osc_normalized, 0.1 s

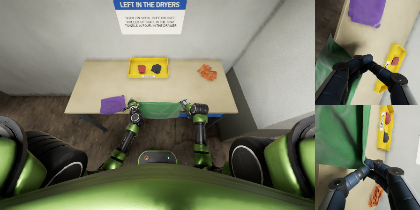R 514 -196 996, 79 29 -54, 51 18 84, 0, tips 0 -2 145, 12 2 147, -12 3 147. L 514 192 998, 60 23 -76, 72 26 65, 0, tips 0 4 145, 12 1 146, -12 -5 148. Base. Head 0 63. Camera 95 0 1784, 45 0 -89, 0 -100 0

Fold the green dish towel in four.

[0.047, 0.001, -0.018, 0.007, -0.012, 0.000, 1.00, 0.000, 0.000, 0.000, 0.000, 0.000, 0.000, 0.000, 0.000, 0.000, 0.050, 0.002, -0.017, 0.000, 0.000, 0.000, 1.00, 0.000, 0.000, 0.000, 0.000, 0.000, 0.000, 0.000, 0.000, 0.000, 0.000, 0.000, 0.000, 0.000, 0.000]
